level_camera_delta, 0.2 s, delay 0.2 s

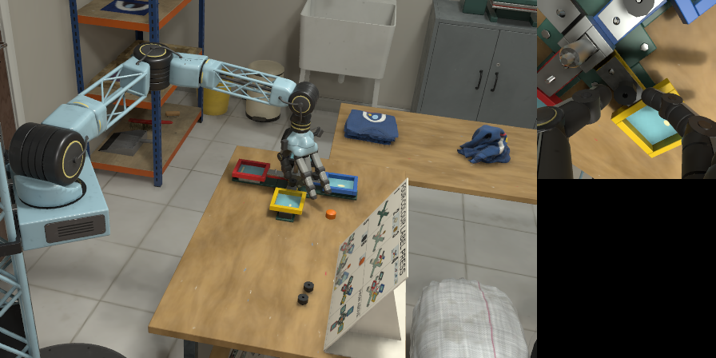R 152 1041 1733, -2 100 2, 62 3 -78, 34, tips 0 -29 176, 30 125 157, 0 28 178, -30 124 157. Base. Camera 1117, 4 52 85, 100 -7 0

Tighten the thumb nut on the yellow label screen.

R501503500500446500499t500501500i500501500m500500500r500500500
